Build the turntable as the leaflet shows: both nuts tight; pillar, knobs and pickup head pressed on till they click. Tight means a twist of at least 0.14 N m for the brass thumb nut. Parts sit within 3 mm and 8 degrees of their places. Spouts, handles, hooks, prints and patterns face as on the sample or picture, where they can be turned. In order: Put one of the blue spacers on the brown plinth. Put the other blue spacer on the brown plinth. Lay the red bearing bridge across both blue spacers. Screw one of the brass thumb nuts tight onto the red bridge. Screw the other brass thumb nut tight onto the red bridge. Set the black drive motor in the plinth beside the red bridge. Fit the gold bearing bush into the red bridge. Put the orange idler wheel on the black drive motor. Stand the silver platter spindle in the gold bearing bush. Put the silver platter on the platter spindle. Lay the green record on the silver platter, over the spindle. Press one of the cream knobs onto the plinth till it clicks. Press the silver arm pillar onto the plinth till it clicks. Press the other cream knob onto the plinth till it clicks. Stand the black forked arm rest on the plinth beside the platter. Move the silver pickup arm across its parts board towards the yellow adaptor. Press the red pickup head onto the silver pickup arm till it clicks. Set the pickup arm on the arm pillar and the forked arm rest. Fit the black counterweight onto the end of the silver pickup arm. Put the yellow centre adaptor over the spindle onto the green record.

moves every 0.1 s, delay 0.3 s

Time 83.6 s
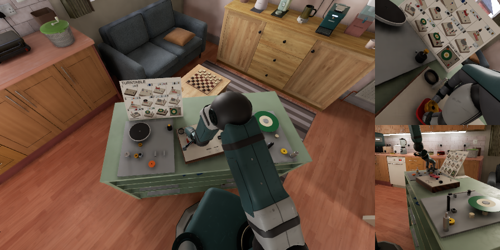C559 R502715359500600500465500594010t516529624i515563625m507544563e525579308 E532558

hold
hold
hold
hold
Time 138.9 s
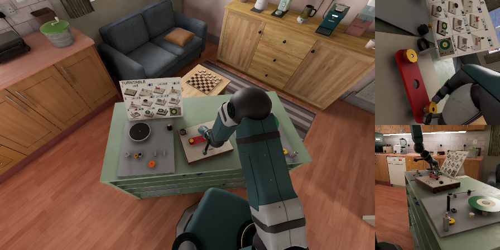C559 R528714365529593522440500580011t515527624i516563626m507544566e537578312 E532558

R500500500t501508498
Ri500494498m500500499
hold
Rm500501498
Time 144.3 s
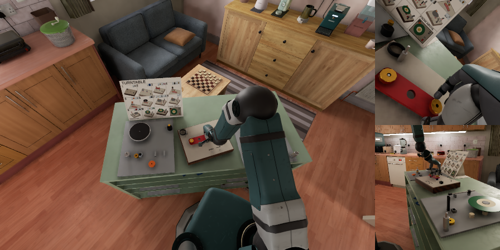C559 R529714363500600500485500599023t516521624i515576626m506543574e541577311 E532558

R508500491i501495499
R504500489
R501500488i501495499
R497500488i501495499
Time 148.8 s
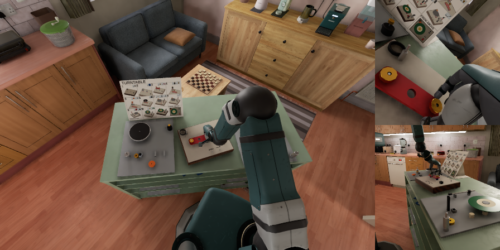C559 R529715363500600500485500599023t516521624i515576626m506543574e541577312 E532558

R507500491i500495499
R505500489
R502500488i501494499
R497499488500499500500
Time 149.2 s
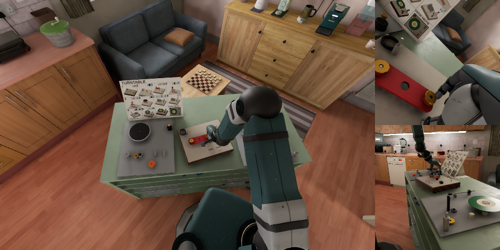C559 R533715361500600500489500599023t516521624i515576626m506543574e543576312 E532558

R493499490500498500500i501495500
R490500493500497500500
R488500496500497500500
R488500498500497500500
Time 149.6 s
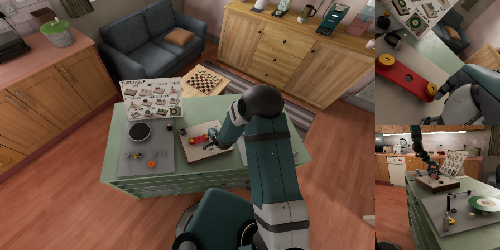C559 R533715356500600500488500599021t516521624i515572625m506543574e542576311 E532558

R490500498500498500500i500502500
R494500499i500503500
R497500499500499500500
R499500500
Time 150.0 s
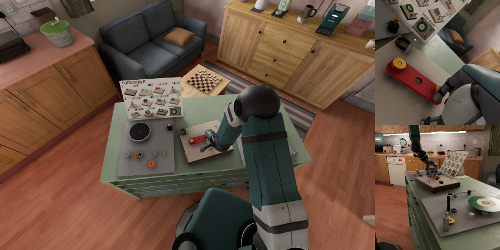C559 R529715354500600500484500599020t516521624i516569625m506543574e540575311 E532558

hold
Rt500503500i500498500
R501500507500501500500t500504499i500497499m500500499
R502501515t499502500i499498500m500501500
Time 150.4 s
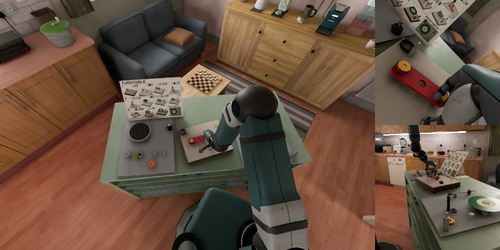C559 R528715354500600500483500599021t516521624i516572625m506543574e539576311 E532558

R503502520500501500500t500503500i500499500m500500499
R504502523501502500500t500506499i499501501m500500498
R504502521t500499500i498512503m500500501
R503502515500501500500i497515503m500500501
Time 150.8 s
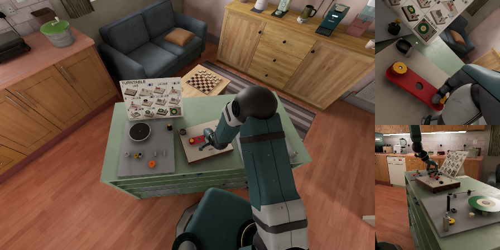C558 R528715359500600499484501599012t515524624i517559623m506544574e540577312 E532558

R502502509i497519504
Ri497520503
Ri497519502
Ri497516501
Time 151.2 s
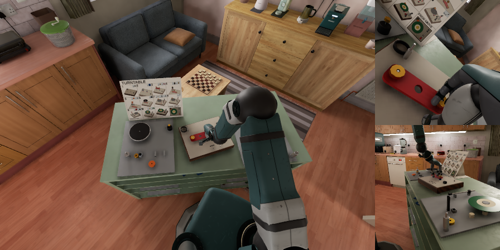C558 R529715365500600500485500599014t515524624i516562624m506544574e541578313 E532558

Ri498510501
R502500500i498505500
Ri499501500
Ri499501500
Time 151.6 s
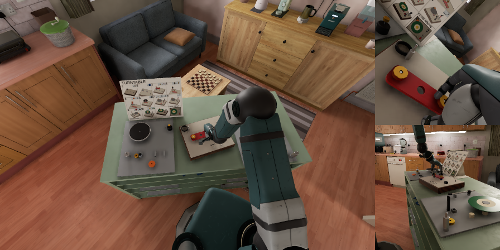C558 R529716365500600500485500599023t515523624i515578626m506544574e541579313 E532558

Rt500504500i500495499
Ri500493499
Ri500493499
Rt500503500
Ri500495500
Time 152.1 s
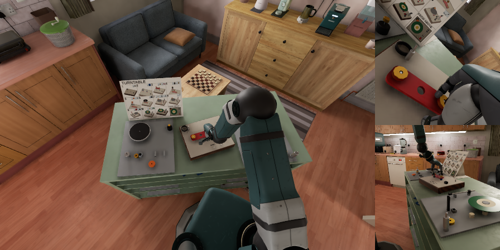C559 R529716365500600500485500599021t515525624i515577626m506544574e541579312 E532558

Rt500503500i500495500
Rt500503500i500495500
Rt500503500i500495500
Rt500503500i500495500
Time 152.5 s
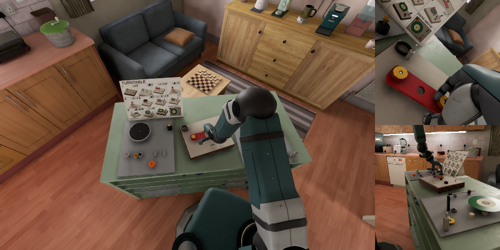C559 R529716365500600500485500599015t515528624i515573625m506544574e540579312 E532558

Rt500498500i500494500
Ri500494499
Ri500494499
Ri500494500
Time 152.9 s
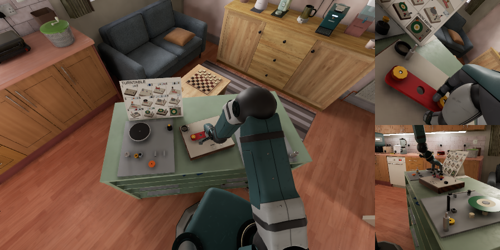C559 R529716365500600500485500599009t516532624i516568626m506544574e541579312 E532558

hold
Ri500496500
Ri500494500
Ri500494500
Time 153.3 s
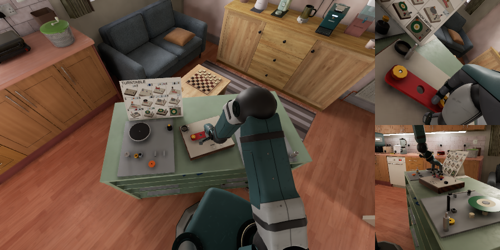C559 R529716365500600500485500599009t515529624i516561626m506544574e541579312 E532558

Ri501494500
Rt500501500
Rt500504499i501496498m500500498
Rt500505500i500498499m500500501
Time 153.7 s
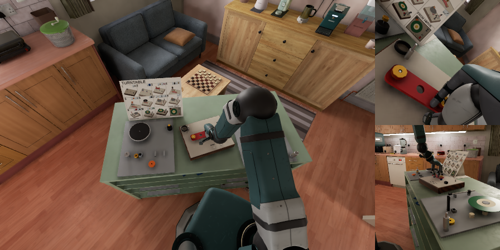C559 R529716365500600500486500599006t515529624i516555626m506544574e541579312 E532558

Rt500505500i500499500m500500501
Rm500500501
Rt500504500
Rt500504500
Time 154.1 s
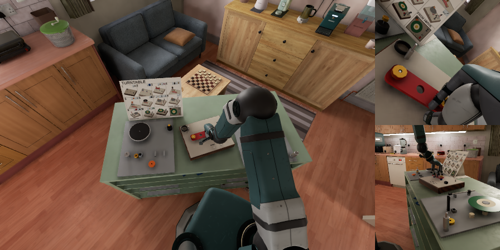C559 R529716365500600500486500599000t515532624i517551625m506544574e541579312 E532558

Rt500504500
Rt500504500
Rt500504500
Rt500504500
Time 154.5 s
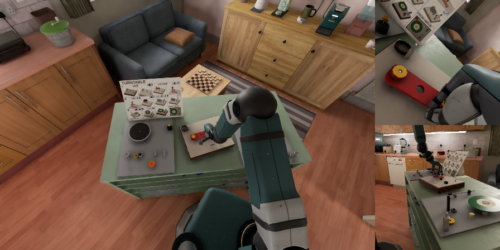C559 R529716365500600500486500599000t516537624i517551625m506544574e541579312 E532558

Rt500505500
Rt500503499i501495499m500500499
Rt500503499m500500497
Rt500503498
Rt500504499i500498499m500500497
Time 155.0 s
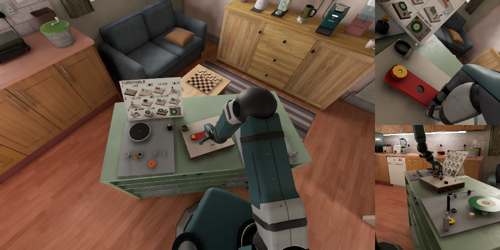C559 R529716365500600500486500599000t515540625i517552626m506544574e541579312 E532558

Rm500500499
hold
Rt500504499i500501500m500500502
hold
Rm500500502
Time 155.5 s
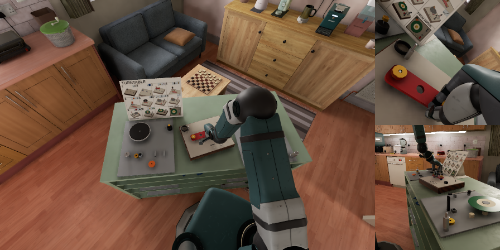C559 R529716365500600500486500599000t515538625i517549625m506544573e541579312 E532558

hold
Rm500500501
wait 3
Rt500505499i499500500
Ri500499500
hold
Rt501508497i501495498m500500499
Rt501509498i501493498m500500497
Rt501508498i501494498
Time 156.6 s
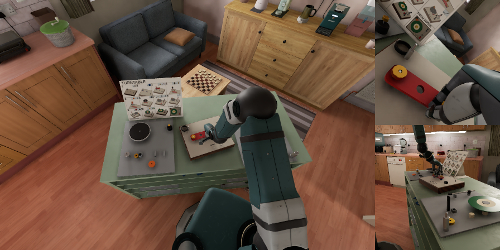C559 R529716365500600500486500599000t515540625i517551626m506544573e541579312 E532558

Rt501506498m500500497
Ri501494498m500500497
Rt500505498i500495498m500500497
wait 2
Rt501505499
